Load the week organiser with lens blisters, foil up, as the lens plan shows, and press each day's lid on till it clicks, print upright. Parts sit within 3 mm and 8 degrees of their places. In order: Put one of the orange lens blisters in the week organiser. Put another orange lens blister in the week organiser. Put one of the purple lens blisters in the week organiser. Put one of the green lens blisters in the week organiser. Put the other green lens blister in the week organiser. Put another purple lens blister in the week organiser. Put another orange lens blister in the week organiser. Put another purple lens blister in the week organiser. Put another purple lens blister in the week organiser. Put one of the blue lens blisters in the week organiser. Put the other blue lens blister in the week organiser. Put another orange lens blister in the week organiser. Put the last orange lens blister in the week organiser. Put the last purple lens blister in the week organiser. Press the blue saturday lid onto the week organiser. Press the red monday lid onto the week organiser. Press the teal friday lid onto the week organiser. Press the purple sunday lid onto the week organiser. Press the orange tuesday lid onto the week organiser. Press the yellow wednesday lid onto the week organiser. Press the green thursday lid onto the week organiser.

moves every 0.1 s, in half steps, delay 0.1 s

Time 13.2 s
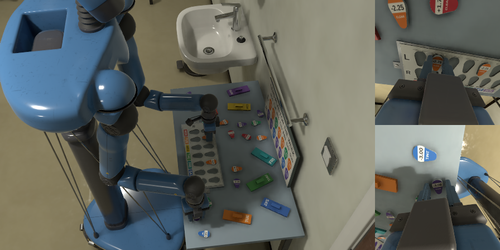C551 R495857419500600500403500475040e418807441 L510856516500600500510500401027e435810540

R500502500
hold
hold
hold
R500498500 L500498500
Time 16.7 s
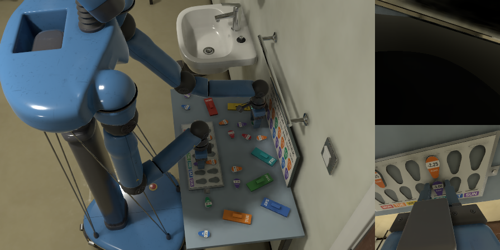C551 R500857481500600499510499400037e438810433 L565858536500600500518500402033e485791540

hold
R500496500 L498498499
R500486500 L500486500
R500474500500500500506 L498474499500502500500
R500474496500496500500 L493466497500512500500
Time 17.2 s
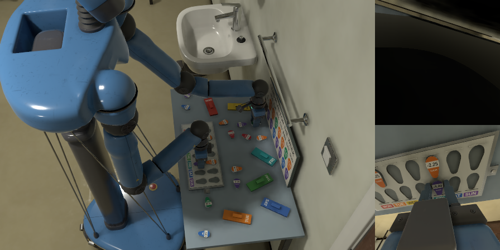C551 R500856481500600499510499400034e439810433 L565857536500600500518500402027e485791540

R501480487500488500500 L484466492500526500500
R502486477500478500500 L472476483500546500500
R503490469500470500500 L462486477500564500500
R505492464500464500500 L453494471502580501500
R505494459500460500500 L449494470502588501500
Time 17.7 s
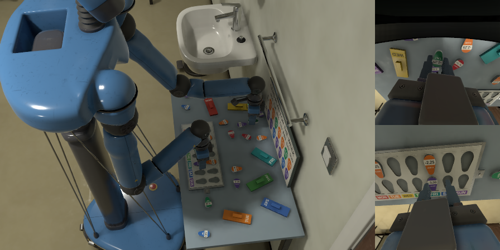C551 R501851477500600500525500403040e437810432 L559850533501600500484500401027e479796538

R506496457500458500500 L447496469499590502500
R506496457500456500500 L447498471499592502500
R506496457498456499500 L447498469500592500500
R506498457498458499500 L446498469500592500500
R505498459500458500500 L446498469500592500500
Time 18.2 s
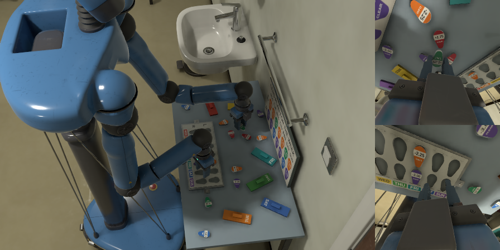C551 R503850465500600500561500421040e433809431 L545849524501600500415500448027e466802536

R507498460500458500500 L447500469500592500500
R507500458498458499500 L447502469500592500500
R506500457498458499500 L447502469502590501500
R506500457500458500500 L447502469502590501500
R506502457500458500500 L447502469500592500500
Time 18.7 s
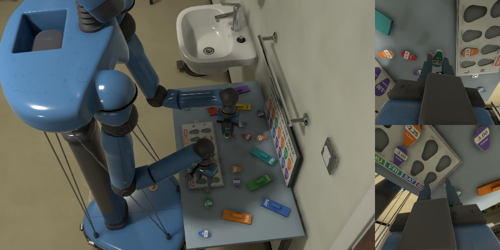C551 R504849454500600500587500451040e430809431 L530849516501600500405500532027e454806536

R506502457498456499500 L447504469499592502500
R506502457498456499500 L449506470499590502500
R506504457500458500500 L452508473500584500500
R505506459500458500500 L458508475500574500500
R506508462498462499500 L468508482500554500500
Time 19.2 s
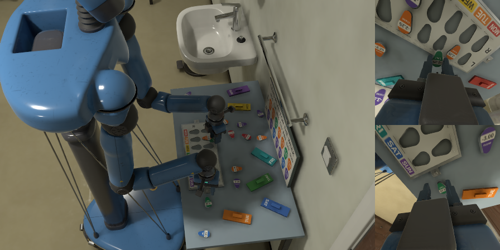C551 R506850442500600500599500490040e429809433 L516850508500600500462500592027e443809536

R505512465498466499500 L481508488499534502500
R505512476498474499500 L491514495499516502500
R503510486500484500500 L496516499
R501506492500492500500 L500510500
L500504500
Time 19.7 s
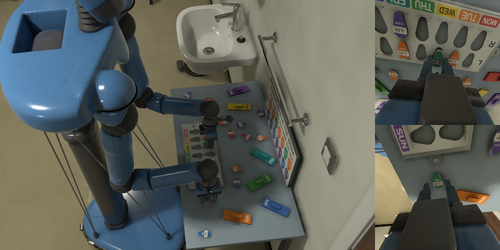C551 R507853434500600500598500517040e429809435 L511854505500600500490500599027e440809537

L500500500
hold
L500500500
R500510500 L500506500
R500522500500502500500 L498510499
R500522500 L498512499
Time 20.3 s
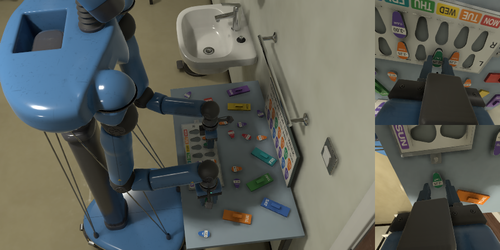C551 R507854433500600500598500519040e428809435 L511855505500600500490500599027e440809537

R500516500500500500483 L500512500498502499510
R500508500 L500508500500502500507
hold
hold
hold
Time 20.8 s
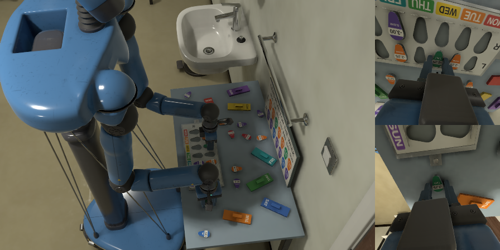C551 R507858433500600500598500518027e428809435 L511857505500600500491500600032e439809537

hold
R500498500 L500498500
R500486500 L500486500
R501472503500498500500 L501474503500500500506
R502464511500488500500 L508472507500498500500
R504464523500474500500 L518478513
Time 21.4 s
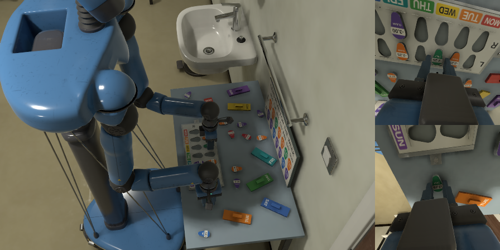C551 R507855434500600500598500519027e428809435 L511854505500600500491500600034e440809537

R510474542500454500500 L533484525500498500500
R513486561500434500500 L547490539500496500500
R515494572500420500500 L557494547500494500500
R517496579502410501500 L562496551500494500500
R516500583502406501500 L564496552501494498500
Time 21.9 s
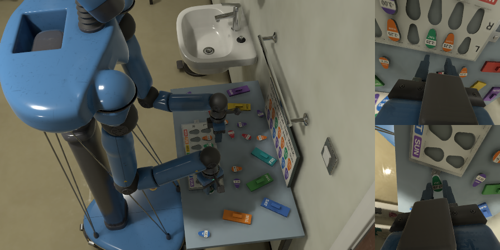C551 R510849447500600499577500563027e433810433 L521850513500600500487500599040e447808536

R516502583502408501500 L564498550501494498500
R514506576502416501500 L564500550500494500500
R513510567502426501500 L562502551500494500500
R509512548500444500500 L559508548501494498500
R506510530500466500500 L551512541501496498500
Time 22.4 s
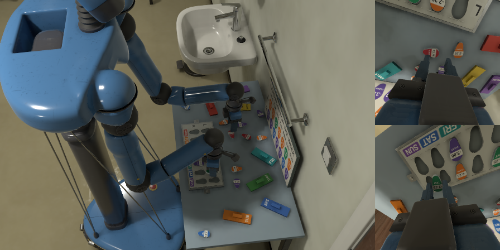C551 R514851469500600499501501600027e444810436 L541851529500600499481500598040e463803538

R503514514503484499500 L536512529
R500516504 L523510519501498498500
R498510499500500500500 L512506509
hold
R500500500
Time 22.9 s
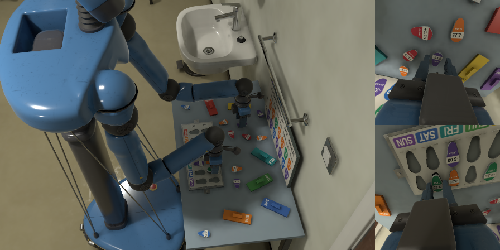C551 R515854472500600500490500599027e445810436 L548854535500600500479500598040e468801540

hold
R500500500
R500506500 L498510499
R500512500 L498522499
R500514500 L498522499
R500512500500498500510 L500516500500498500483
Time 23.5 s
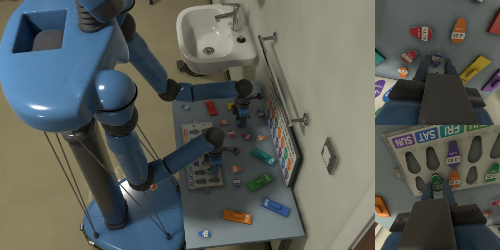C551 R515856472500600500490500600027e445810436 L548857534501600500479500598040e468802540

R498508499500498500507 L500510500
L500502500
hold
hold
hold
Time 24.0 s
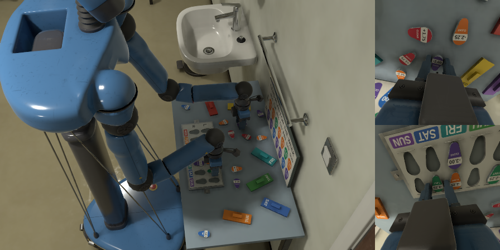C551 R515857472500600500489500599034e444810436 L548858534501600500478500598027e468802540

R500496500 L500498500
R500486500 L500486500
R502474501500500500506 L498472499
R502476501 L491464495500488500500
R506484500 L483466487499472502500
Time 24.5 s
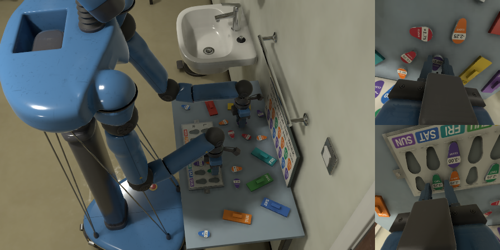C551 R515854472500600500489500599034e445810436 L548855534501600500478500598026e468802539

R511490500500502500500 L473476475499450502500
R516492502 L462488466499430502500
R519494501 L452494458500414500500
R521494501 L447494454500404500500
R523494502 L447494454499400502500
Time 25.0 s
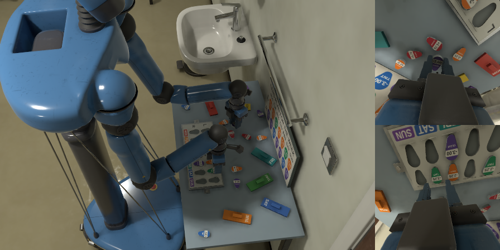C551 R519851472500600500490500600040e449809439 L538849526501600500425501566026e458805537

R521498501500502500500 L446496456499400502500
R521500501 L445498453499400502500
R523498502 L445500453499400502500
R523498502 L445500453499398502500
R523498502500502500500 L445502453499398502500
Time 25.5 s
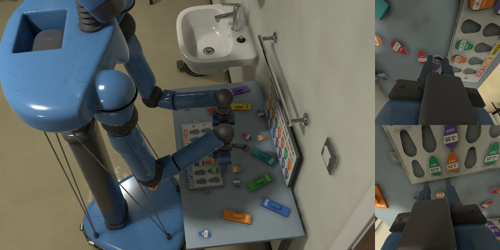C551 R524851473500600500491500600040e453809440 L524849514500600500401501486026e449808536

R521500501 L447502454498400499500
R521500501 L447502454498400499500
R521502501 L447504454499400502500
R523504502501502498500 L447506454499400502500
R523504502 L450506457497408501500
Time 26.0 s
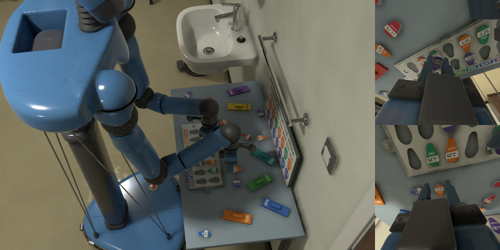C551 R531851473500600500492500600040e460808442 L508850500500600501463501407026e439809537

R521504501 L456508464497418501500
R519506501 L468510473499440502500
R518506503 L481508482500462500500
R515506501 L490512492500480500500
R508506501500502500500 L496516499
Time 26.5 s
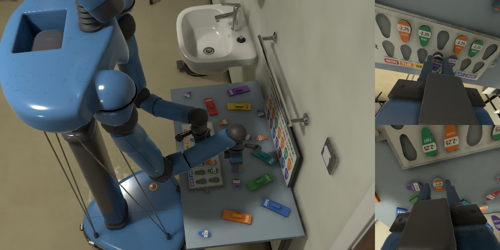C551 R537853474500600500493500600040e464807444 L499852492500600500519500402026e435810538

L500512500
R500500500500500500500
hold
hold
R500510500 L500506500
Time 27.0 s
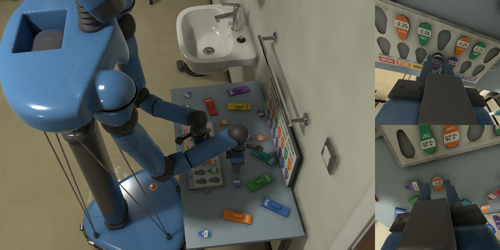C551 R537853474500600500493500600040e464806444 L499854492500600500521500402026e435810538

R500522500 L502512501
R500522500 L502514501
R500516500500500500483 L500512500500500500510
L497508501500500500508
R500502500
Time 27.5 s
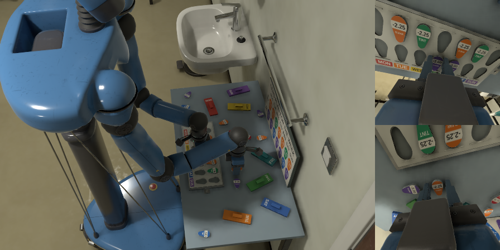C551 R537858474500600500493500600040e464807444 L499857492500600500521500402026e435810538

hold
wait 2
R500498500 L501498498
R500486500 L501486498
R498474499500502500500 L502474501500500500519
R496468499500512500500 L510472508501502498500
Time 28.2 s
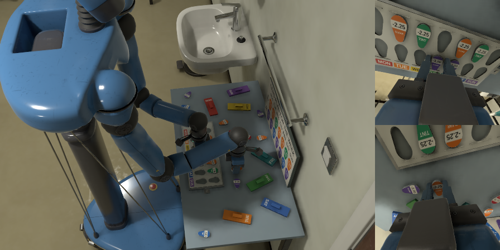C551 R537857474500600500493500600027e464807444 L499856492500600500520500402034e435810538

R493468497500528500500 L520478516
R488476493500550500500 L535486531500502496500
R483484489500570500500 L553490541498504493500
R479490488499586502500 L566492551499506491500
R477494487499596502500 L571494555502506490500
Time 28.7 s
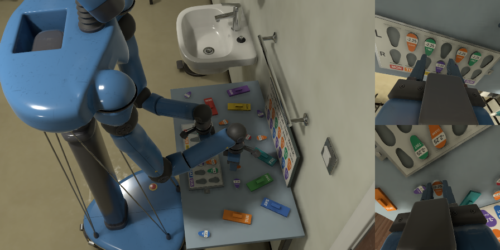C551 R535850472501600500530500595027e462807443 L507851498503600499518499402053e437810538

R478496485500600500500 L572496557502506490500
R476498484500598500500 L572496557502506490500
R475498486500598500500 L572496557502506490500
R475498486500600500500 L575496556502506490500
R475500486500600500500 L575498556502506490500
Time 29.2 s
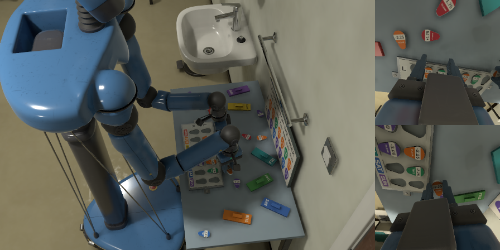C551 R528849468500600500597500525027e454809440 L529850516513599499511498401053e447808537

R476502484500600500500 L572498557502506490500
R478502485500600500500 L572500557502506490500
R475502486499600502500 L573500556502506488500
R475502486500598500500 L575500556502506488500
R477506487500596500500 L574502558502506490500
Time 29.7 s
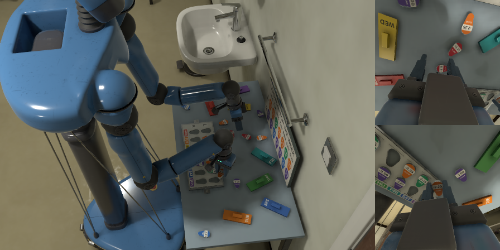C551 R522849464500600500582500443027e449809438 L547849530521598499506498400053e457806539

R479508488502590501500 L572502557502506490500
R481510488500580500500 L571504555502506490500
R486508491500560500500 L566508551502506490500
R491508495500538500500 L559510546502504490500
R494512498500518500500 L543512533
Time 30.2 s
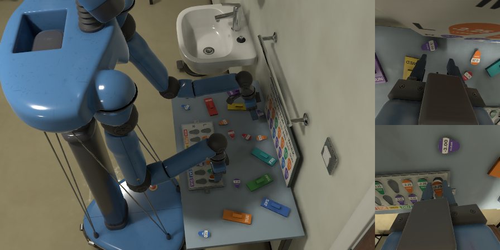C551 R517851461500600500519500402027e443810435 L567851546529596499500499400053e470801543

R498516499 L527512519501502496500
R500510500 L512506507
R498502499500500500500 L504500501
hold
hold
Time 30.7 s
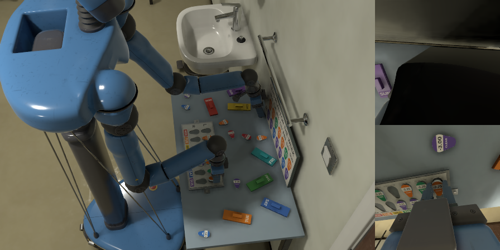C551 R516854461500600500510500401027e442810435 L574853551532595499498500400053e475798545

R500500500
hold
R500504500 L498506499500502500500
R500510500 L498518499500504500500
R500512500 L498524499
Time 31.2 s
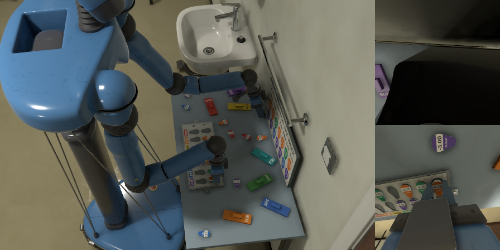C551 R516855461500600500510500401027e442810435 L573854551532595499497500400053e475798545

R502512501 L501520498
R500510500500502500510 L501512498500502500486
R500506500500502500507 L500504500
hold
R500498500
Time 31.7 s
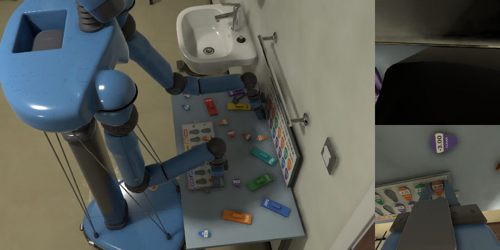C551 R516857461500600500510500400037e441810435 L573858551532595499496500400043e475798545

hold
hold
L494498500
L482498497
L474498496
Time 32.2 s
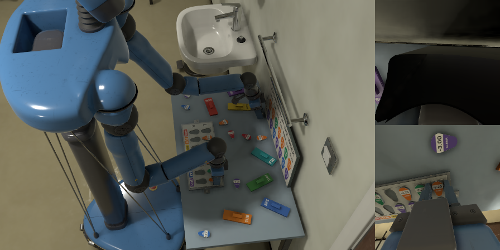C551 R516857461500600500510500400034e441810435 L572858551532595499496500400042e474798545

L471498498
L477500498500500500511
hold
hold
hold
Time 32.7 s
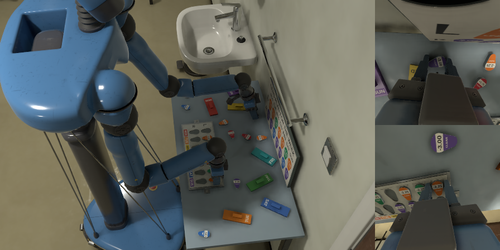C551 R516857461500600500510500400034e441810435 L567858550532595499496500400042e468801545

hold
hold
R500492500 L498492499
R500480500 L500478500
R503474499500492500506 L500472500502504501487
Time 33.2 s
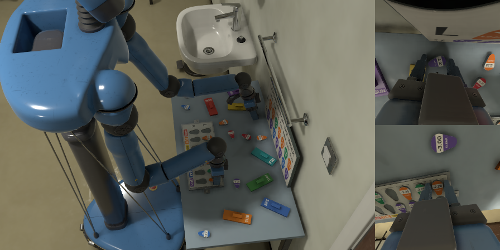C551 R516856461500600500510500400034e442810435 L567857550532595499496500400053e468801545

R509474499500482500500 L500474500506514502500
R518480498500464500500 L498480499511532506500
R529488496500444500500 L496484499515550510500
R538492495500426500500 L495492496518566513500
R543494493500414500500 L495496496520576516500
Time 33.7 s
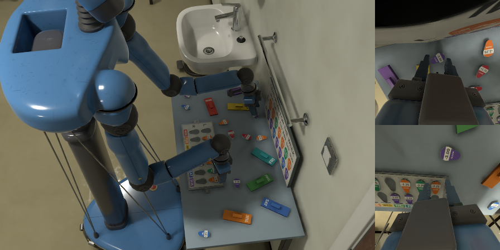C551 R521851460500600500543500410040e446810436 L566851550527596499466508406040e471800545

R546498492500410500500 L495500496520580516500
R547500494500408500500 L495502496517582517500
R544504496500412500500 L494506498515580516500
R541508494498420499500 L496508499511574515500
R532512495498436499500 L503510499506560513500
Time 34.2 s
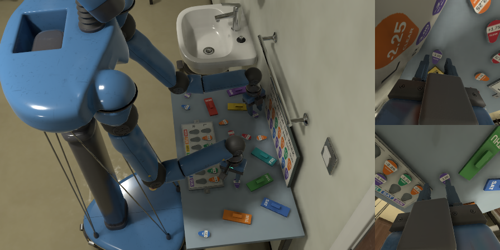C551 R535851458500600500598500478040e459808439 L565852549509600501408509463040e480795544

R522512498500456500500 L511508498503542508500
R513510499501474498500 L511504500503522503500
L504502500501508503500
R498500499500498500500 L500500500500502500500
R498498499
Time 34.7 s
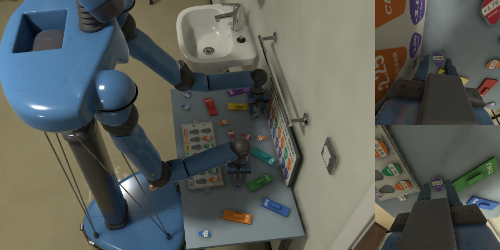C551 R538854458500600500600500501040e461807439 L567854548505600501402505483040e484792544

hold
hold
L501510498500498500500
L499522497
L498522499
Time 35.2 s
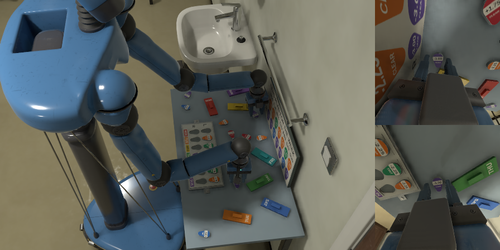C551 R538853458500600500600500501040e461807439 L567855548505600501402505482040e484792544

L500516500500500500482
L500508500
hold
hold
hold
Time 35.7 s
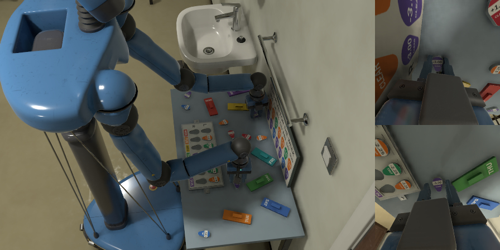C551 R538853458500600500600500501040e461807439 L567858548505600501402505482026e484792544

hold
L500496500
L500486500
L498474499500498500500
L482464495500492500500
L464462488499482502500
L435474480499468502500
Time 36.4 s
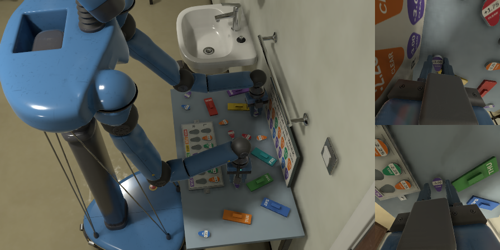C551 R538854458500600500600500501040e461807439 L566853548506600501402506480026e482793544

L410486472499454502500
L389492464499444502500
L378494460499438502500
L374498461499434502500
L374502461499434502500
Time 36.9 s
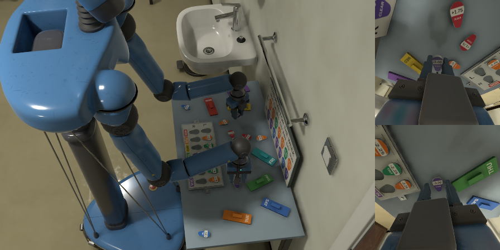C551 R538853458500600500600500501040e461807439 L537849539505600503424505435026e454807540

L374504461499434502500
L376506461499436502500
L384508462499440502500
L397510467499448502500
L426512476499460502500
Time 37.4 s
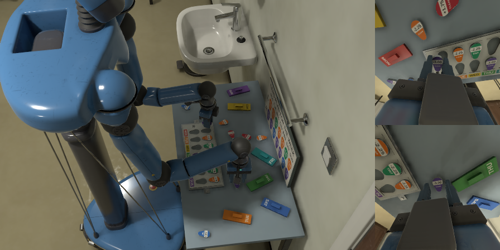C551 R538853458500600500600500501040e461807439 L508850529502600505468505405026e430810542

L453514484499474502500
L477516493
L493518497500496500500
L500512500
L500504500
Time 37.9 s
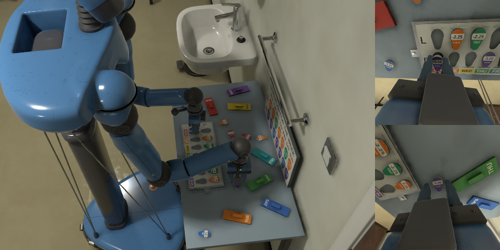C551 R538853458500600500600500501040e461807439 L496853525501600505489505401026e420809545

hold
hold
R500512500 L500506500
R500522500 L500512500500502500500
R500522500 L500514500
R500516500500500500483 L500512500500500500510
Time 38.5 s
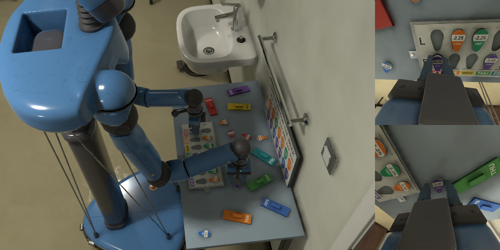C551 R538856458500600500600500501040e461808439 L496855525501600505489505401026e420809545

L498506499500500500508
R500502500
L500500500
hold
hold
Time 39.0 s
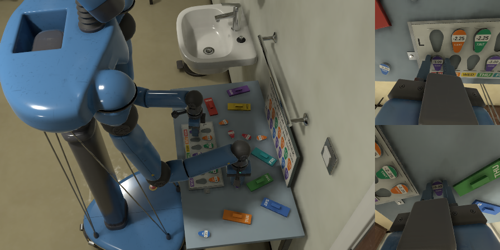C551 R538858458500600500600500501027e461808439 L496857525501600505488505401034e419809545

R500498500 L500498500
R500486500 L500486500
R498472499501502498500 L499474502500500500506
R489464500500512500500 L496472509500502500500
R478464502500526500500 L495478519500504500500
R461474502500546500500 L492486533499508502500
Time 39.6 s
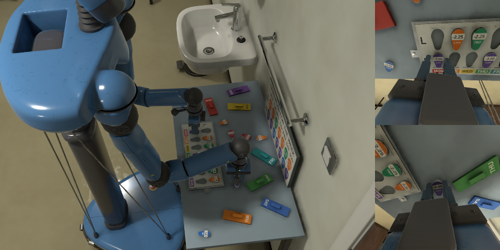C551 R537853458500600500600500497027e460808439 L496853526501600505488505401034e420809545

R445486503500564500500 L487490546497510501500
R432494504499580502500 L482494558497512501500
R426496504499588502500 L482496564500514500500
R424500503500592500500 L481498566500516500500
R424502503502592501500 L481498566497516501500
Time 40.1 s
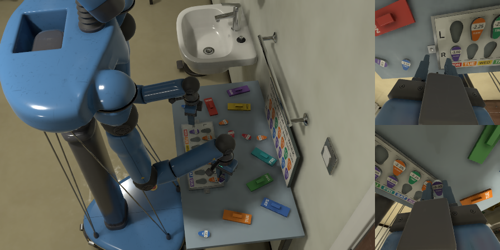C551 R522849459500600499578499438027e447810436 L492850539500600503478503403040e414808543

R430506503502584501500 L483500566497516501500
R439510503500574500500 L483504566500516500500
R456512503500556500500 L483508562500514500500
R471510502502536501500 L486512554500512500500
R487514501502516501500 L491514540500508500500
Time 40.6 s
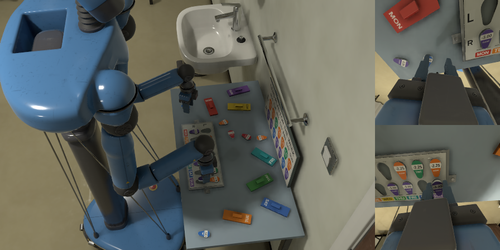C551 R504851459501600500514500401027e430809430 L486851559500600500463500407040e411808536

R496518500 L495512524500506500500
R500512500 L498506512
R502502501500500500500 L499502504
hold
hold
